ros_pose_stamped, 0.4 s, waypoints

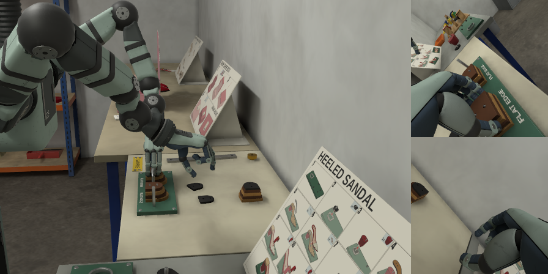R 510 -232 161, 33 -1 -95, 95 0 33, 20, tips 12 17 104, 13 62 105, 5 36 62, -9 34 56. L 386 48 52, -6 -5 -100, -4 100 -5, 45, tips 11 -10 104, 18 -68 106, 3 -68 106, -10 -66 102. Base. Camera 392 -1196 553, 12 94 -31, 99 -13 1
right_pose: {position: {x: 0.5096, y: -0.2320, z: 0.1608}, orientation: {x: 0.697, y: 0.698, z: 0.112, w: 0.122}}
right_gripper: {position: 0.0201}
right_thumb: {thumb_x: 0.0125, thumb_y: 0.0166, thumb_z: 0.1044}
right_index: {index_x: 0.0127, index_y: 0.0621, index_z: 0.1052}
right_middle: {middle_x: 0.0054, middle_y: 0.0364, middle_z: 0.0622}
right_ring: {ring_x: -0.0086, ring_y: 0.0341, ring_z: 0.0556}
left_pose: {position: {x: 0.3863, y: 0.0477, z: 0.0519}, orientation: {x: 0.018, y: -0.999, z: 0.025, w: 0.033}}
left_gripper: {position: 0.0446}
left_thumb: {thumb_x: 0.0115, thumb_y: -0.0105, thumb_z: 0.1044}
left_index: {index_x: 0.0178, index_y: -0.0676, index_z: 0.1057}
left_middle: {middle_x: 0.0031, middle_y: -0.0677, middle_z: 0.1059}
left_ring: {ring_x: -0.0105, ring_y: -0.0663, ring_z: 0.1020}
base: {forward: 0.0000, left: 0.0000, turn_left: 0.000}

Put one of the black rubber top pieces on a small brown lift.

right_pose: {position: {x: 0.5092, y: -0.2326, z: 0.1609}, orientation: {x: 0.697, y: 0.698, z: 0.112, w: 0.122}}
right_gripper: {position: 0.0198}
right_thumb: {thumb_x: 0.0119, thumb_y: 0.0166, thumb_z: 0.1045}
right_index: {index_x: 0.0125, index_y: 0.0616, index_z: 0.1048}
right_middle: {middle_x: 0.0054, middle_y: 0.0365, middle_z: 0.0623}
right_ring: {ring_x: -0.0086, ring_y: 0.0341, ring_z: 0.0557}
left_pose: {position: {x: 0.3851, y: 0.0469, z: 0.0945}, orientation: {x: 0.017, y: -0.999, z: 0.021, w: 0.034}}
left_gripper: {position: 0.0551}
left_thumb: {thumb_x: 0.0120, thumb_y: -0.0049, thumb_z: 0.1044}
left_index: {index_x: 0.0179, index_y: -0.0729, index_z: 0.1057}
left_middle: {middle_x: 0.0031, middle_y: -0.0732, middle_z: 0.1057}
left_ring: {ring_x: -0.0105, ring_y: -0.0730, ring_z: 0.1021}
